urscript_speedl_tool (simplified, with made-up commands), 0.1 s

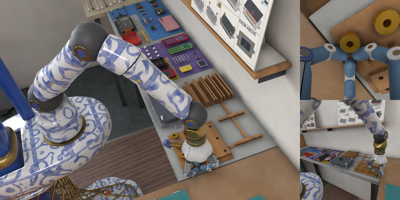R 16 842 554, -1 100 -1, 70 1 72, 10, tips 0 -12 133, 11 6 133, -11 6 133. Base. Camera 1695, -12 68 73, 99 17 0

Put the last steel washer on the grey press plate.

speedl(in_tool([0.000, 0.000, 0.000, 0.00, 0.00, 0.00]), a=5)
rq_move(255)
set_thumb([0.000, 0.000, 0.000])
set_index([0.000, 0.000, 0.000])
set_middle([0.000, 0.000, 0.000])
set_base([0.000, 0.000, 0.00])
